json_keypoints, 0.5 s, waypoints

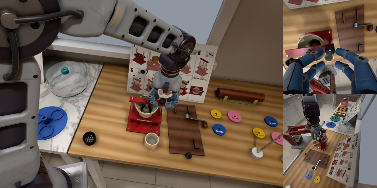R 501 -445 203, 0 -1 -100, -45 -89 1, 28, tips 19 -22 146, 18 22 146, -18 20 146, -18 -20 146. Base. Camera 126 -239 708, 63 -20 -75, -23 -97 7
{"arm": {"points": [501.3, -444.4, 323.3, 511.7, -423.6, 203.1, 490.2, -466.4, 203.4], "thumb": [19.0, -22.2, 146.1], "index": [18.4, 21.7, 146.5], "middle": [-18.4, 20.3, 145.7], "ring": [-18.4, -20.3, 146.1]}, "base": [0.0, 0.0, 0.000]}

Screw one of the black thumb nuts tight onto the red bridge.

{"arm": {"points": [502.7, -463.8, 323.2, 486.4, -446.7, 203.0, 519.2, -482.4, 203.3], "thumb": [19.0, -22.0, 146.1], "index": [18.4, 22.1, 146.6], "middle": [-18.4, 22.3, 146.5], "ring": [-18.4, -21.0, 146.5]}, "base": [-0.1, -0.2, 0.000]}
